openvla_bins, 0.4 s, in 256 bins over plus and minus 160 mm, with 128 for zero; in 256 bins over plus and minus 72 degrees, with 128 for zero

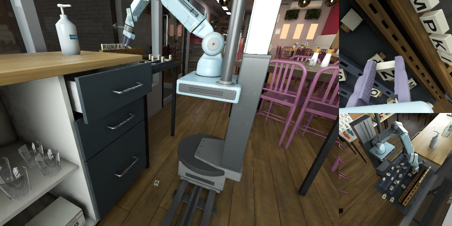R -332 -519 1182, -39 81 43, -61 -58 54, 31. Base. Camera 982, 3 -91 -42

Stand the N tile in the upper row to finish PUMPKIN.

124 72 153 110 139 182 74 128 128 128
